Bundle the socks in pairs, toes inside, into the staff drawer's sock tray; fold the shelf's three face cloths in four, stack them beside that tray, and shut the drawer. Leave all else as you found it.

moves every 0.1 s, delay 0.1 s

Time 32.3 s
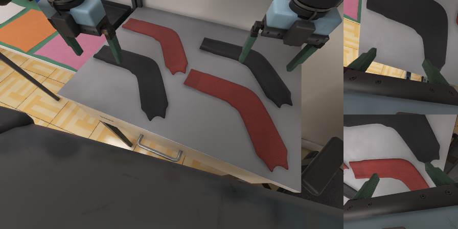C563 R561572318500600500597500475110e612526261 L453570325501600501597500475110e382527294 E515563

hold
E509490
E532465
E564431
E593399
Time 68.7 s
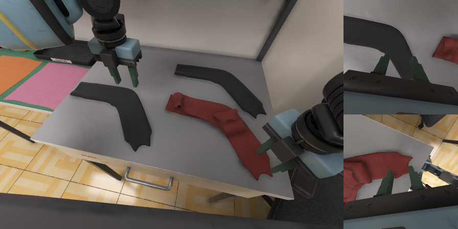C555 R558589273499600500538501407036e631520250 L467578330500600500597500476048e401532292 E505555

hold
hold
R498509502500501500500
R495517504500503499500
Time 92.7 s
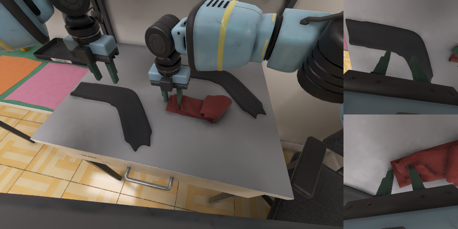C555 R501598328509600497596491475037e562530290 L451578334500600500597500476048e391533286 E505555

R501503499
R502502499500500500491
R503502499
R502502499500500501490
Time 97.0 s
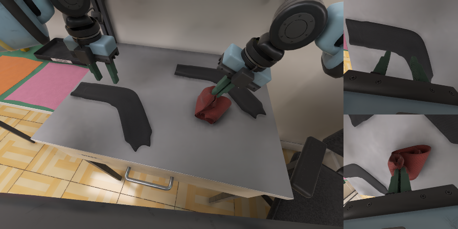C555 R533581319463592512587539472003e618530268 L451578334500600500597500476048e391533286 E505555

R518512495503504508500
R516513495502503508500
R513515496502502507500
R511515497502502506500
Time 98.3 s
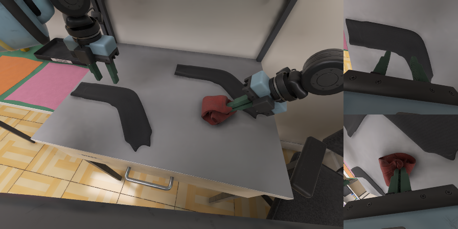C555 R545592315447582522575558469003e633541252 L451578334500600500597500476048e391533286 E505555

R503506499
R502504499
hold
hold
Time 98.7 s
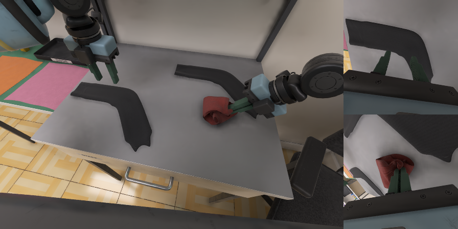C555 R546594315447582522575557468003e633542251 L451578334500600500597500476048e391533286 E505555

hold
hold
R501500500500500500510
R501500500500500500517e500496500
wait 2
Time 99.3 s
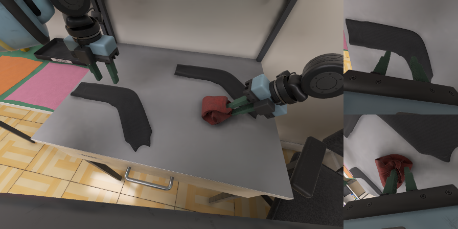C555 R547594315447582522575557468020e633541251 L451578334500600500597500476048e391533286 E505555

hold
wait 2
R504494498501500499500 L507502505502500499500
R508488496501500499503 L516503511504500498500
R512483495 L524504516507499498500
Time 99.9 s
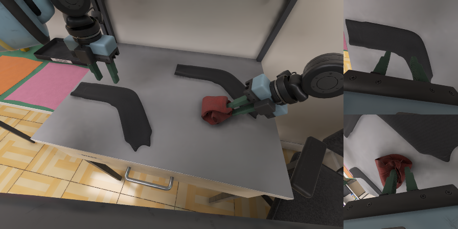C555 R547593314447582522576557468020e634541251 L452578335500600501597500476048e392533287 E505555

R514482494500500500505 L529506519508499498497
R515486496498503498500 L532507520508499498500
R514492499497507496500 L533507521508499498497e524500512
R514497500495511494500 L531506521507499499500
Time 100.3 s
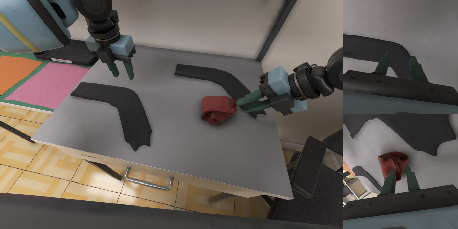C555 R553586312449583523576556467025e637538246 L464581343503599511597499477045e400535291 E505555

R514499501494513492503 L530506519506499499500
R512500502494513492500 L529506518505500499500
R511500503494513492500 L528506518505500499495
R512500503494513492500e494490509 L527506517506499498500
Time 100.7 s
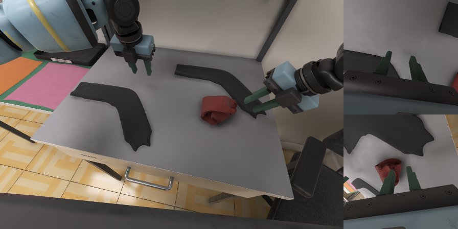C555 R559585313462589524574545450028e636536246 L477583351504598520598500478043e411535296 E505555

R511500503494513492500e493490510 L526507516506499498500
R510500503494514492500e492490511 L525507516505500499500
R510501503494514492503 L525506517505500499496
R510502504493513493500 L524506517505499499500
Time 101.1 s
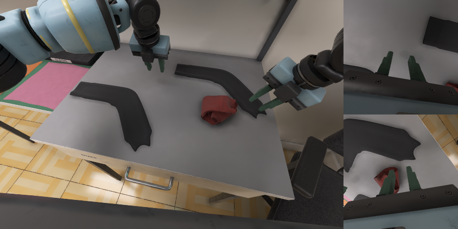C555 R563585314478595522566531432028e633531250 L488586358506596527598500479038e422537299 E505555

R508505503491512494500 L523507516504499499500
R508507503490512494500 L522507516503500499500
R508509503491513494500 L521507515503500499497e527501502
R507510504492512495500 L519506514503499500500
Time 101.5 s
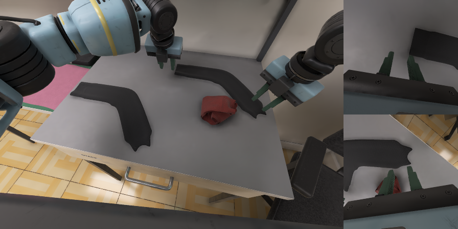C555 R567587316491599512554515418031e629529256 L498589365507594532598500480034e433539300 E505555

R505510504492510495500 L516505513503499500500
R504509503494508496500 L512505510
R502507502496506497500 L508504508502500499500
R502503501498504499500 L505502504
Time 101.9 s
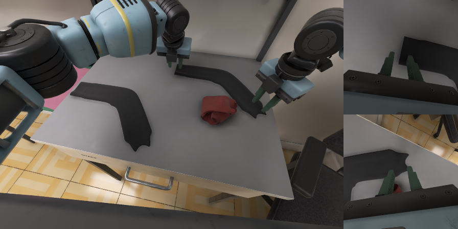C555 R570591317499600502541502409031e625530261 L505591371507593536598500481031e443540300 E505555

hold
R500500500500500500500
hold
R500501500
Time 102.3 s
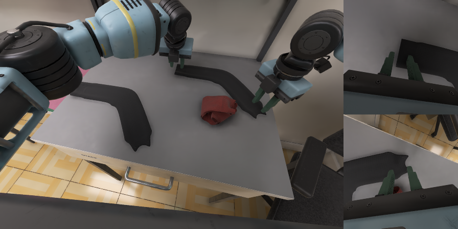C555 R570592318500600500538500408031e624530262 L507592372508593537598500481031e445541300 E505555

R501506501501500500500 L501504502
R501512501502500501500 L503509504499499498500
R501514501 L504511505
R501513502502500501500 L504510505500500498500
